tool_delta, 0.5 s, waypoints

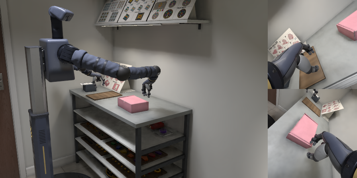R 96 468 1763, 5 100 3, -45 0 90, 36, tips 15 22 125, 23 73 125, 6 73 125, -10 40 66, -22 39 60. L -298 467 2089, 19 98 10, -83 22 -51, 52, tips 15 -14 124, 24 -81 125, 6 -81 125, -10 -40 66, -21 -39 60. Base. Camera 1457, 0 23 97, 100 0 0

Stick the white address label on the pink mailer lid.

R500499500500500500499t500500500i500500500m500500500r500500499l500500500 L383521490511501504496t500497500i500502500m500502500r500500500l500500500 B500500500
